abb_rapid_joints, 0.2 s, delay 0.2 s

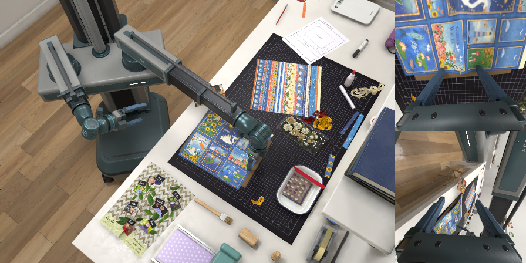R joints -20 14 16 63 -98 -5, 349 162 909, -44 78 -45, -24 38 89, 76. L joints 39 149 149 0 -90 10, 594 605 779, 0 -1 -100, -75 66 0, 78. Torso joints 527. Camera 1182 332 2179, -48 3 -87, 16 99 -5
T_ROB_R: MoveAbsJ [-20.1,14.0,16.0,62.9,-98.4,-5.1], vmax, fine, tool0;
T_ROB_R: g_MoveTo 76.0;
T_ROB_L: MoveAbsJ [38.7,149.2,149.2,0.1,-90.4,10.0], vmax, fine, tool0;
T_ROB_L: g_MoveTo 78.0;
Set_torso [527.3];

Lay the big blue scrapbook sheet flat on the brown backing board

T_ROB_R: MoveAbsJ [-20.1,13.9,15.9,62.8,-98.5,-5.2], vmax, fine, tool0;
T_ROB_L: MoveAbsJ [38.8,149.1,149.1,0.2,-90.4,10.0], vmax, fine, tool0;
T_ROB_L: g_MoveTo 79.0;
Set_torso [533.1];
